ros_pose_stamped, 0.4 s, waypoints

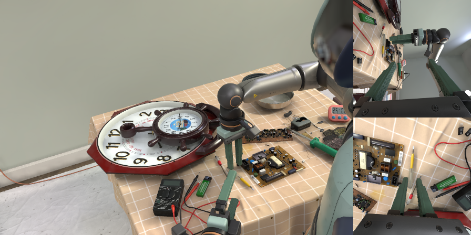R 383 -316 576, 0 0 -100, 56 83 0, 20. L 324 -133 661, 9 -100 0, 0 0 100, 80. Camera 115 408 1247, 44 -72 -53, -89 -44 -14
right_pose: {position: {x: 0.3830, y: -0.3162, z: 0.5761}, orientation: {x: -0.294, y: -0.956, z: -0.002, w: 0.002}}
right_gripper: {position: 0.0199}
left_pose: {position: {x: 0.3237, y: -0.1325, z: 0.6615}, orientation: {x: 0.706, y: 0.032, z: 0.029, w: 0.707}}
left_gripper: {position: 0.0800}

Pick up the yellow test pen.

right_pose: {position: {x: 0.3809, y: -0.3191, z: 0.5319}, orientation: {x: -0.296, y: -0.955, z: -0.002, w: 0.002}}
left_pose: {position: {x: 0.3238, y: -0.1326, z: 0.6614}, orientation: {x: 0.707, y: 0.033, z: 0.029, w: 0.706}}
